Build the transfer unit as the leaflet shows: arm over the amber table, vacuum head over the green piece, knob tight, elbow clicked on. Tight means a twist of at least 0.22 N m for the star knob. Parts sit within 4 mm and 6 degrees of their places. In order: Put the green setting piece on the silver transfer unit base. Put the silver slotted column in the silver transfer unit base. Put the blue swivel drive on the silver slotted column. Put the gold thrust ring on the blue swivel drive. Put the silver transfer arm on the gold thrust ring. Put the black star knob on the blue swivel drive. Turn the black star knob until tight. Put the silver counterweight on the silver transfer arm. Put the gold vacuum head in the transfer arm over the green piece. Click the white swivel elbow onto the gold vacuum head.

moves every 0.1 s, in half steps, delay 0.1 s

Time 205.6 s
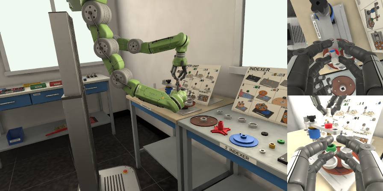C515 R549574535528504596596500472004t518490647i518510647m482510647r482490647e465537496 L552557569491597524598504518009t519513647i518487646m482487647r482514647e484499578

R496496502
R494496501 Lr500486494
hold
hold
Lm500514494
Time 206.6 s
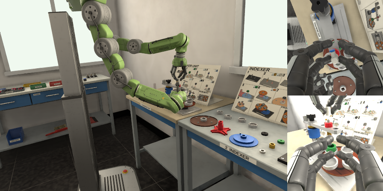C515 R549576538528503596596500472004t518490647i518510647m482510647r482490647e466537496 L552557570491597524598504518009t519513647i518487646m482487647r482513647e483499578

R511528550
R511520554 L496500502
R512510557
R512502557 Lm500514493
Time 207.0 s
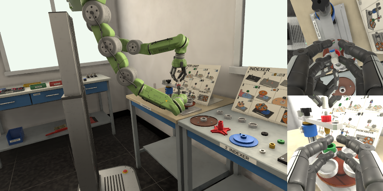C515 R553582548528503596596500472004t518490647i518510647m482510647r482490647e473535498 L551559569492597525598503519009t519513647i518487646m482487647r482513647e482500578

R507492542
R504484524
hold
L496498500m500514494
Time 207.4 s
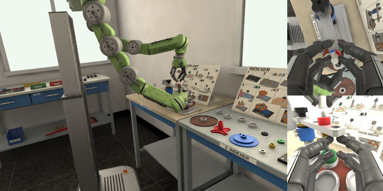C515 R555581557528503596596500472004t518490647i518510647m482510647r482490647e475534501 L551559570492597525598503519009t519513647i518487646m482487646r482513647e482500578

R497496501
R497496501
hold
hold
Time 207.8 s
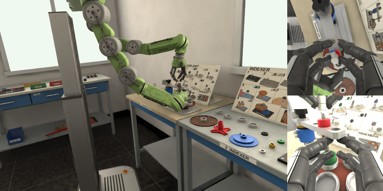C515 R555581557528503596596500472004t518490647i518510647m482510647r482490647e474535501 L551559569492597525598503519009t519513647i518487646m482487646r482513647e482500578

L497498501503500499500
hold
L497502501503500499500m500514495
L497504501
L497506501
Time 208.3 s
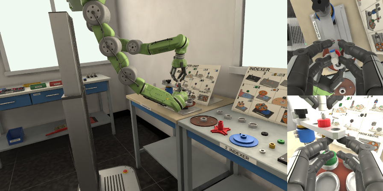C515 R555581557528503596596500472004t518490647i518510647m482510647r482490647e474535501 L551559569492596526598503519009t519513647i518487646m482487646r482513647e482500578

L498506503
L498506503m500515494
L496506502
hold
